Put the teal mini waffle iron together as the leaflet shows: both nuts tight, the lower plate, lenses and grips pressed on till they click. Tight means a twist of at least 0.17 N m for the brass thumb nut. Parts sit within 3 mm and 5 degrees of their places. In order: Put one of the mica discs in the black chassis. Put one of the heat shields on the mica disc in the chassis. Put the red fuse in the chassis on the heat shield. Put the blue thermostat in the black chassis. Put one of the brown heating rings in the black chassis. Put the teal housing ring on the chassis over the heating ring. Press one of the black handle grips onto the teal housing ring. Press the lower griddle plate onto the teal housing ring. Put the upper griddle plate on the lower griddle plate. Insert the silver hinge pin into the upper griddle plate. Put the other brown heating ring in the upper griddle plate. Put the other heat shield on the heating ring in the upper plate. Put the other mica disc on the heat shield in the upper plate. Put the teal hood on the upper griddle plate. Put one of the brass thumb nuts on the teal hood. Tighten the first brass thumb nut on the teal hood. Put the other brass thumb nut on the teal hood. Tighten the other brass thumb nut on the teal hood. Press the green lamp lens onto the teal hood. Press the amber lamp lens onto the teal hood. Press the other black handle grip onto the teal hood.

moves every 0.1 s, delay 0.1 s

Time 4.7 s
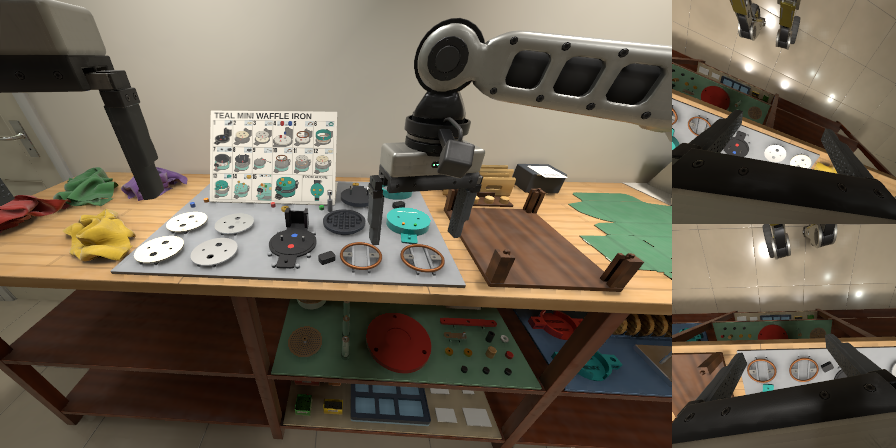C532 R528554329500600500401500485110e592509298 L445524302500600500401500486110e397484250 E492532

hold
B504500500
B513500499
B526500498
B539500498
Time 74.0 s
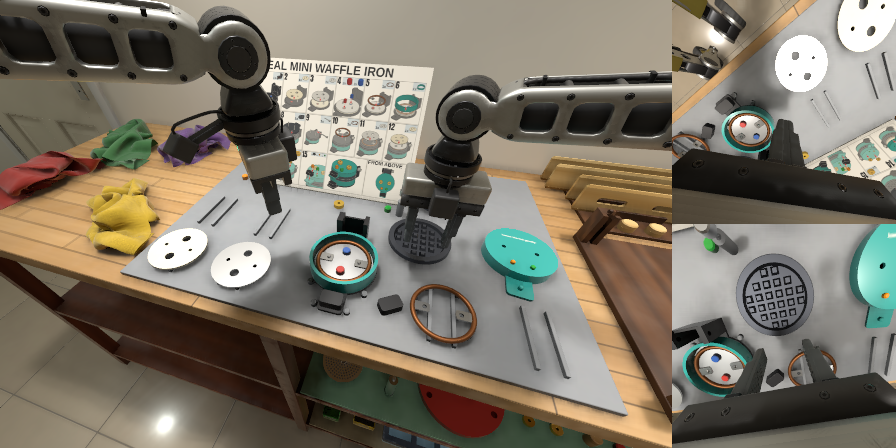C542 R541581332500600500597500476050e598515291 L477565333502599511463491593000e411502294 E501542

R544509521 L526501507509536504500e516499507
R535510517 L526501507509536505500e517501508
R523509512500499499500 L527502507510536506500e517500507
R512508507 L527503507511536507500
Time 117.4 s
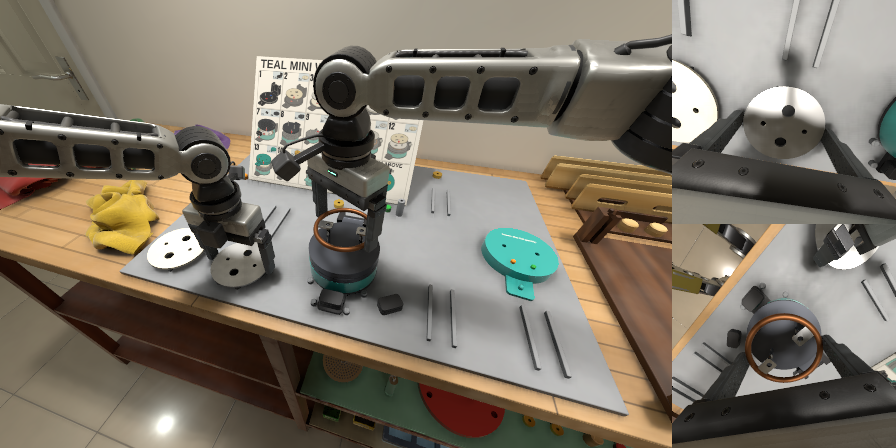C542 R503574330501600500431500572100e570515303 L456596331500600500596500472110e400516292 E501542

R500505500
R500506500
R500506500
R500505500
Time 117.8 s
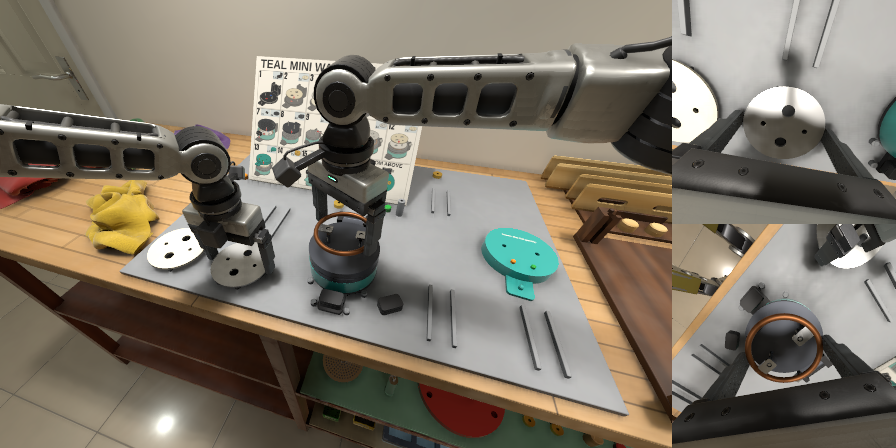C542 R503576330501600500431500572100e570516303 L456596331500600500596500472110e400516292 E501542

R500505500
R500505500
R500505500
R500505500
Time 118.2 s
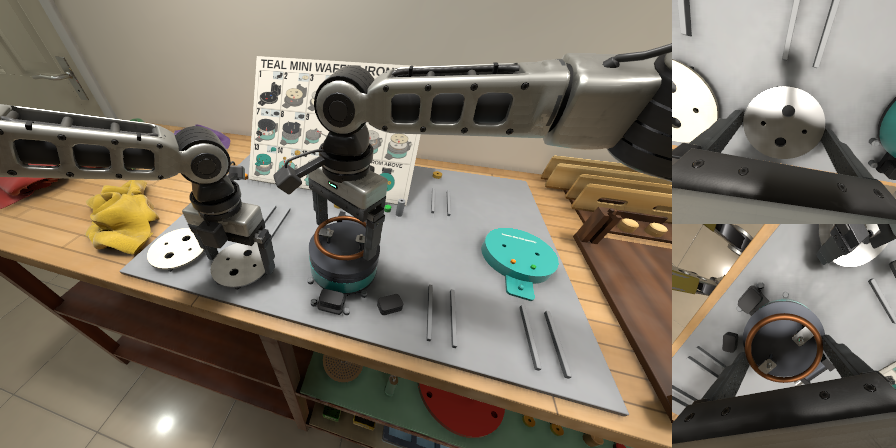C542 R503578330501600500431500572100e570517303 L456596331500600500596500472110e400516292 E501542

R500505500
R500505500
R500505500
R500505500
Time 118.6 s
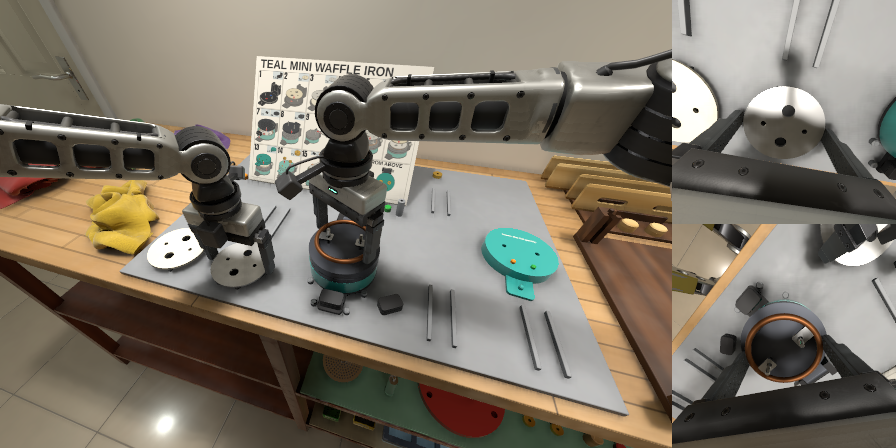C542 R503581330501600500431500572100e570519304 L456596331500600500596500472110e400516292 E501542

R500505500
hold
R500501500
hold
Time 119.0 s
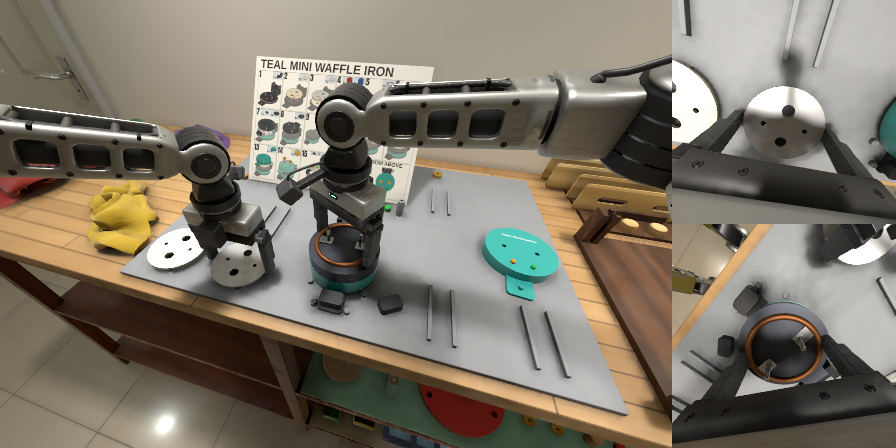C542 R503582330501600500431500572100e570519304 L456596331500600500596500472110e400516292 E501542

hold
R500500500500500500510 L500500500500500500493
hold
hold
hold
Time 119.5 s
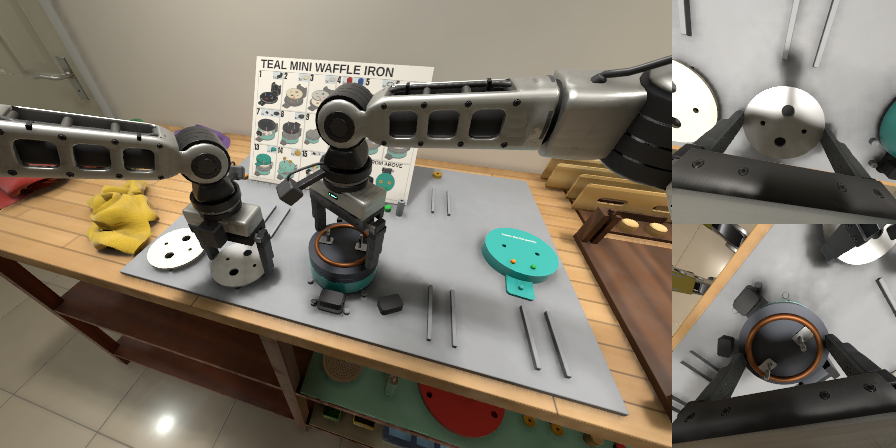C542 R503582330500600500431500572110e570519304 L456596331500600500596500472106e400516292 E501542

R500498500
R500494500
R500488500
R500481500
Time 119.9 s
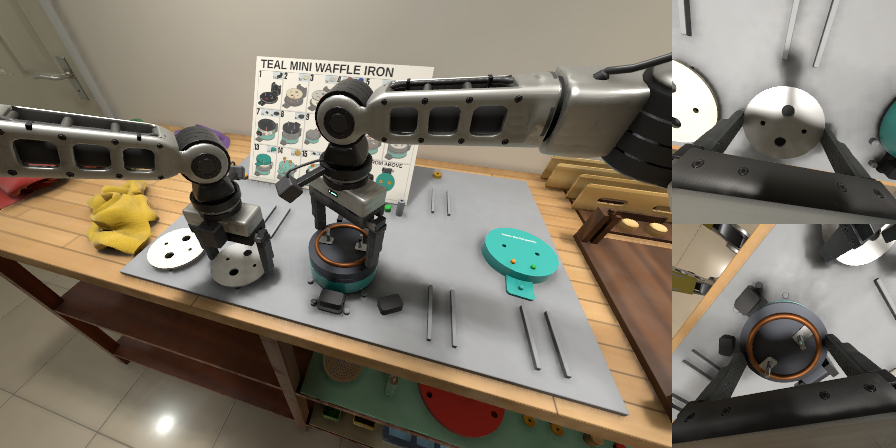C542 R503580330500600500431500572110e570518304 L456596331500600500596500472106e400516292 E501542

R501475500500499500500
R502472499500497500500
R507475499500491500500 L500498500
R512481498500484500500e511490495 L500495500
